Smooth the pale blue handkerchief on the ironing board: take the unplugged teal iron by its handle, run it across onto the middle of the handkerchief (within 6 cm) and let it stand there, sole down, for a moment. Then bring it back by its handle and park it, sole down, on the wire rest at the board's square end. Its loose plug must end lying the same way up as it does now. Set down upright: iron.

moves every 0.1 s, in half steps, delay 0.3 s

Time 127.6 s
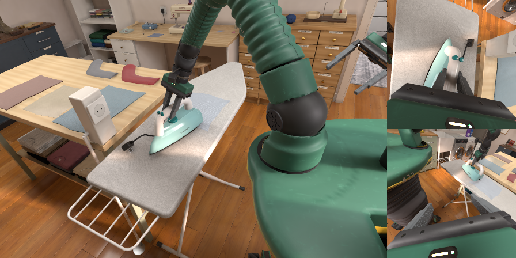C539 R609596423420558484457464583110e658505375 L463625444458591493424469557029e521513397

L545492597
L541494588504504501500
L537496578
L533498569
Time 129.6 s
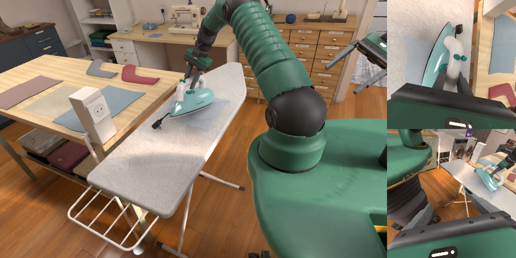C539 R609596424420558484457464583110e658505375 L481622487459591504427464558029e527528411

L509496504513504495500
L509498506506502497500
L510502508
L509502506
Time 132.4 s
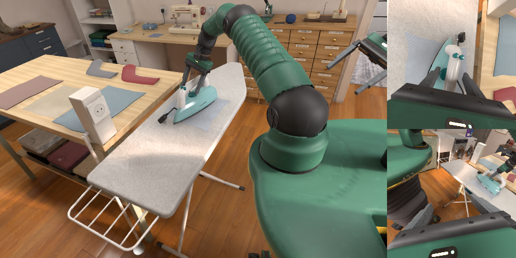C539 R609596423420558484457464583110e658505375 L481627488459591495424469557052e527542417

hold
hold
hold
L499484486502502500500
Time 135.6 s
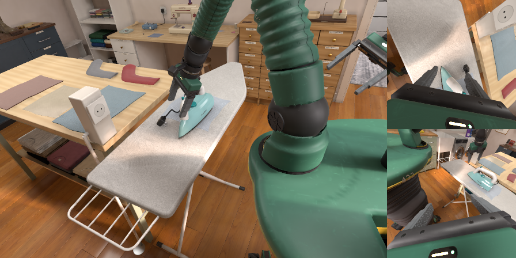C539 R609596423420558484457464583110e658505375 L473613437459591510448468579094e529498380

L544470571500464500500e506536556
L541470568500464500500
L535478555500464502500
L525484538500464502500
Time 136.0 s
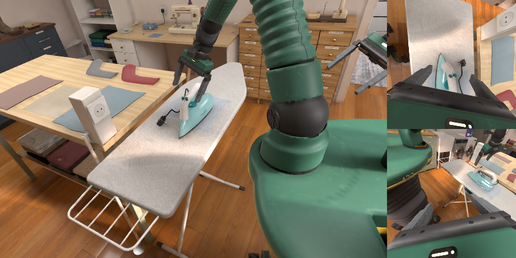C539 R609596423420558484457464583110e658505375 L482607453458591497428469562110e532504391

L522492539500472500500
L522500543500482500500
L513518534
L501532518500498502500
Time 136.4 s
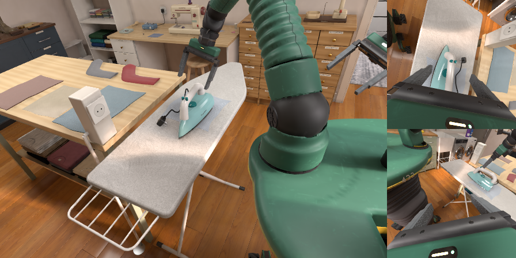C539 R609596423420558484457463583110e658504375 L489604464460591487415469542110e534513401

L495524505
L498506498502500500500
hold
hold
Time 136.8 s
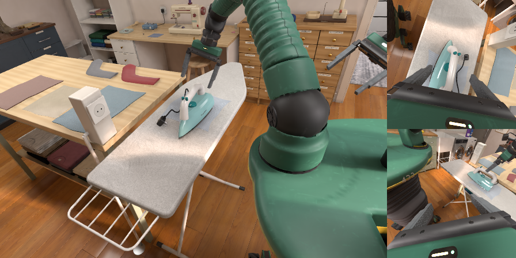C539 R609596423420558484457464583110e658504375 L490610469460590485413468539110e534520407

L489520494500500500480
L478546490500500500460
L471560487500500500460
L471560487500500500472
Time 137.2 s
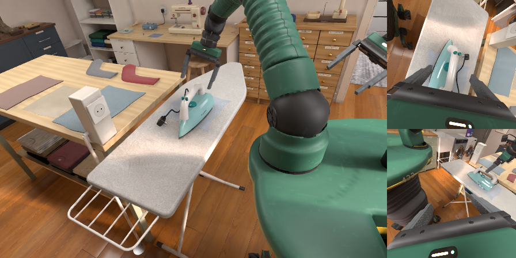C539 R610596423420558484457463583110e658504375 L489611469460591485413468538104e533520407

L475550488e482524512
L482536491e483518507
L491516496
L497502496
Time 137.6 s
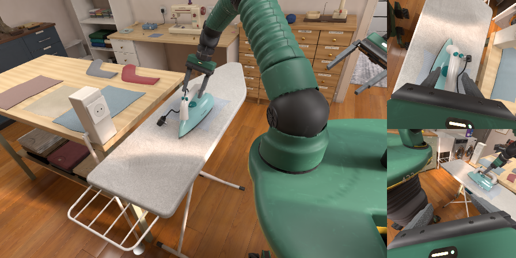C539 R609596423420558484457464583110e658505375 L483624466461591484413469538062e530525410

L502496498
L502496498502500500460
L502496498500500500460
L502496498500500500460
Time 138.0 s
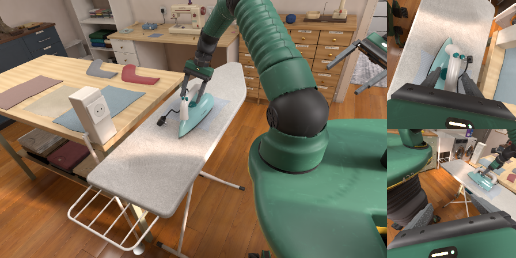C539 R609596423420558484457464583110e658504375 L482627466461591485413469538062e529526410

L502496498500500500460
L502496498500500500469
hold
hold
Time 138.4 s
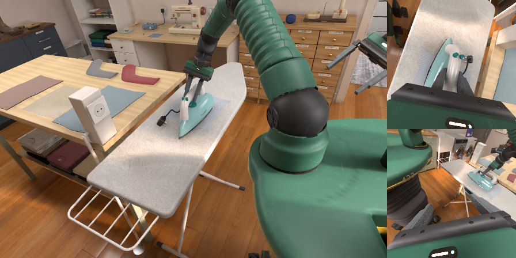C539 R609596423420558484457464583110e658504375 L482626466461591485413469538029e529526410

hold
L497486486500502502500
L493476473500506502500
L481472451500516500500
L475474431500526500500
L474478415498530500500
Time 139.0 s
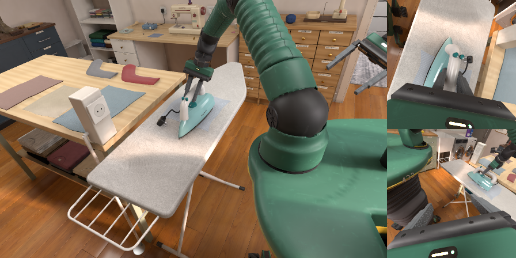C539 R609596424420558484457464583110e658505375 L481626464460591486414468540029e529523408

L475474409498532500500
L472474408498534500500
L472480408496534501500
L470484408496532501500e481466443
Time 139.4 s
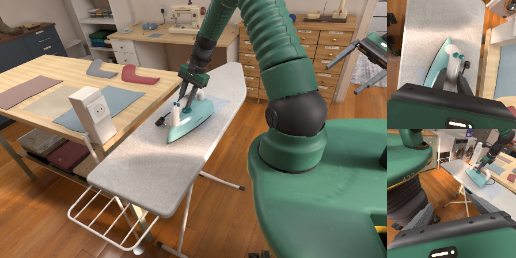C539 R609596423420558484457464583110e658504375 L474624449458591497426468558029e529510397

L469484410498532500500
L472484416498532500500
L475484419498532500500
L473484424498532500500
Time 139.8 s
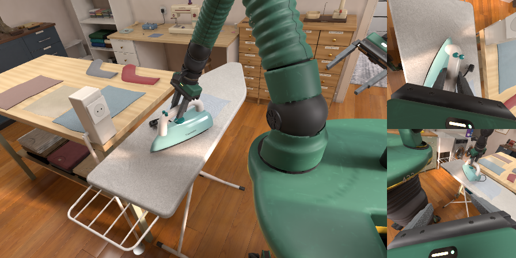C539 R609596423420558484457464583110e658505375 L467622431458591508444467576029e526501383

L469484422498530500500
L466486425498526502500
L464488427498522502500
L462486430498522500500
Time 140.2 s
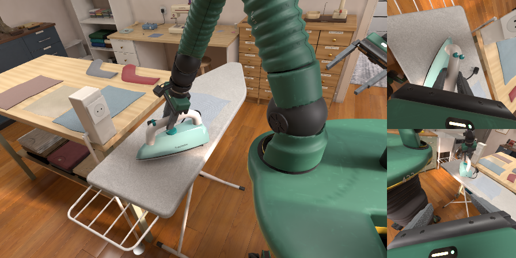C539 R609596423420558484457464583110e658505375 L461621415462591518465468588029e521496370

L461486432498522500500
L459486432500522502500
L459486432500522502500e462518416
L456486429500526500500e462526405
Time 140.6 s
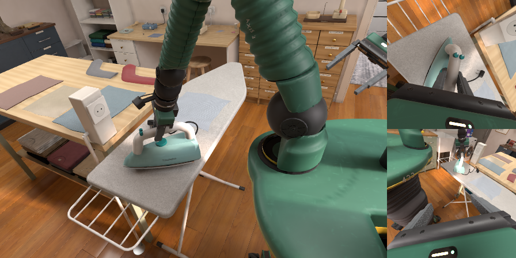C539 R609596423420558484457464583110e658505375 L452621401466591524482469593029e512496354

L452484428500530502500e465534399
L451484426501530504500e474530417
L451486426500526502500e481522455
L449486424500526502500e482518481
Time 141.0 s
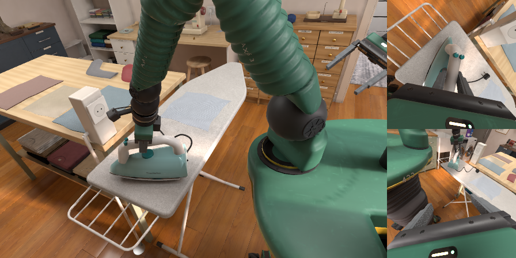C539 R609596423420558484457464583110e658505375 L442621387473591531502469595029e504501333

L444486421501528504500e477522488
L442486419499530504500e473528485
L447488423499532504500e467532488
L451492432499528504500e464532495
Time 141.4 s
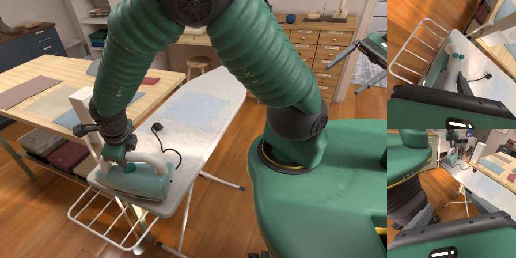C539 R609596423420558484457464583110e658505375 L431620372480591537522467592029e499506324

L456496441499522504500e464532501
L465502454499514504500e468528504
L471504467499508504500e472526503
L486500478e481516506
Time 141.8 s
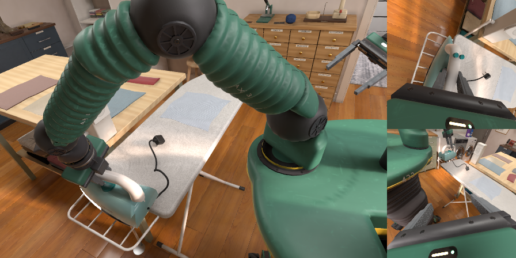C539 R609596423420558484457464583110e658505375 L419621358489591541541467585029e491513322

hold
L506486497500500502500
hold
hold
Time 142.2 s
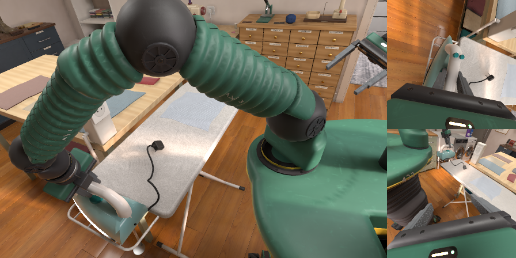C539 R609596423420558484457464583110e658505375 L415623354489591540545468584029e488517322

hold
L505500495
L507512495e489510504
L509518494e487512507
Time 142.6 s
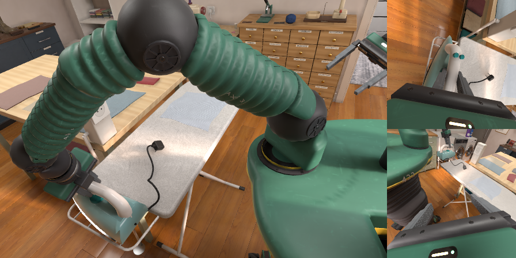C539 R609596423420558484457464583110e658505375 L415623354489591540545468584029e488516322

L509516494e487512507
L511514494e489510504
L511510494e489508506
L509502494
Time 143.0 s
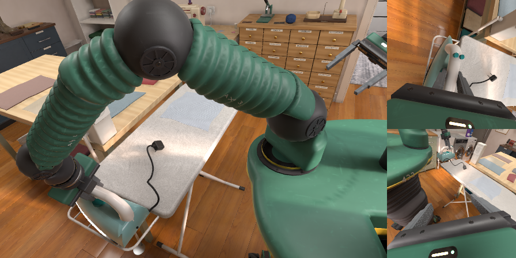C539 R609596423420558484457464583110e658505375 L416628353489591541545468583029e486518323

hold
hold
hold
L506500497500500502539
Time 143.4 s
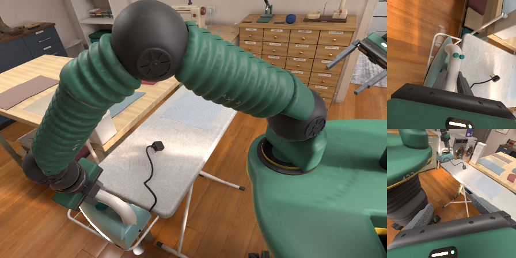C539 R609596423420558484457464583110e658505375 L416631353489591540545468584029e485519324

hold
hold
hold
hold
hold
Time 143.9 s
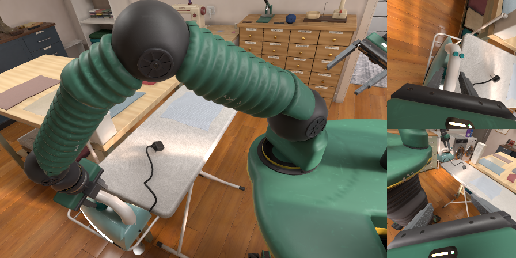C539 R609596423420558484457463583110e658505375 L417631353488591540545469584059e485519323

L503484493
L507460482e511480516
L511434473e522464530
L515410471e529454537
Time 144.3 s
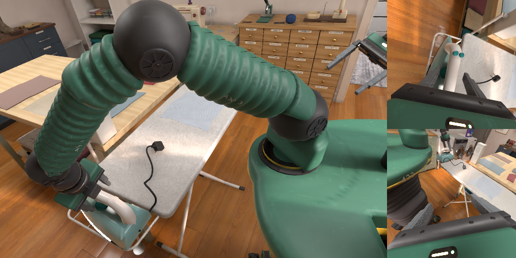C539 R609596423420558484457464583110e658505375 L417631353488591540545469584068e486519323

L524414487502494498500e536452542
L532440520502482498500e543452543
L543470555504472497500e548454540
L549486576504466497500
